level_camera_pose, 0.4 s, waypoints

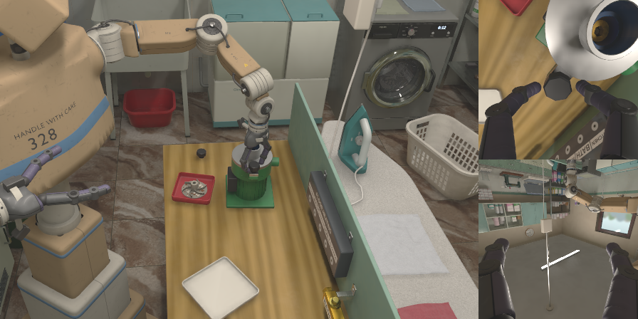R -267 607 698, 66 7 75, -75 -4 66, 126, tips 0 -74 146, 0 74 147. L 99 1027 1238, 0 100 0, 73 0 68, 46, tips 0 32 146, 0 -31 146. Base. Camera 1226, 3 63 78, 100 -5 0
R433652425566507575425496566126t500500500i500500500 L525757559500600500573500568046t500500500i500500500 B500500500

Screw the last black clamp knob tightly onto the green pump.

R433652424 L521748562500600500568500573046i500499500
